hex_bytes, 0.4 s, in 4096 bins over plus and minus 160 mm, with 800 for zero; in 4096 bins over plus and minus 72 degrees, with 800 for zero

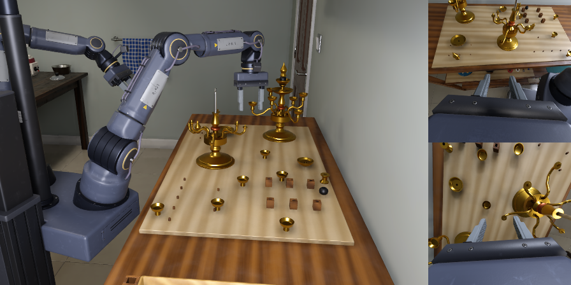R 129 374 1318, 2 99 -11, -97 -1 -22, 60. L -288 352 1402, 66 73 -17, -25 0 -97, 42. Base. Camera 581, 0 36 93, 100 0 0

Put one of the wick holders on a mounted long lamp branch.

830610BF481B7986E27378038038028008008009D7800800800
